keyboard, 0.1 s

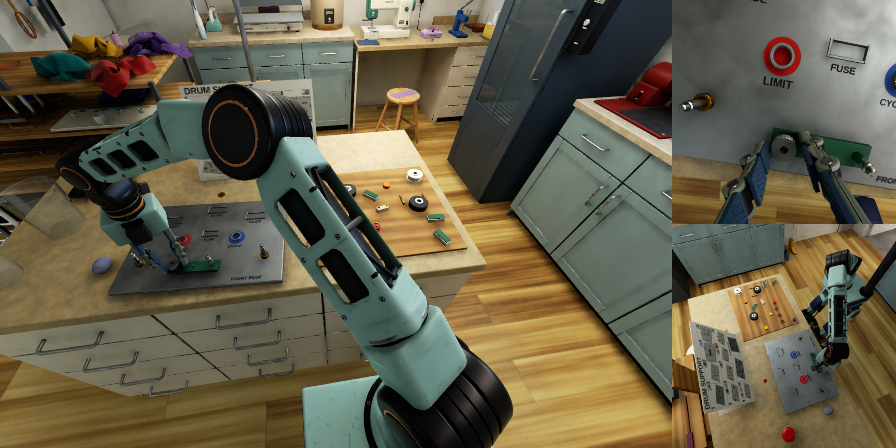R -402 550 370, 0 100 0, 86 0 51, 36. Base. Camera 610, 0 74 67, 100 0 0

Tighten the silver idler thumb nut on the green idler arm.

-
